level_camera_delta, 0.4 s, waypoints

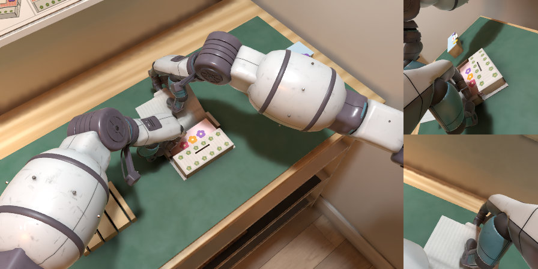R -109 728 574, -21 97 -9, -60 -5 80, 11, tips 25 36 131, 26 81 132, 8 54 90. L -109 756 441, -5 99 15, -78 5 -63, 0, tips 24 -44 133, 27 -68 135, 9 -55 79. Base. Camera 1579, -2 84 54, 100 2 0

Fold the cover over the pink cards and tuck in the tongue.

R497503505505500504489t500509498i501491498m500500494 L500506499499500500501t502488494i502512494m500500500 B500500500
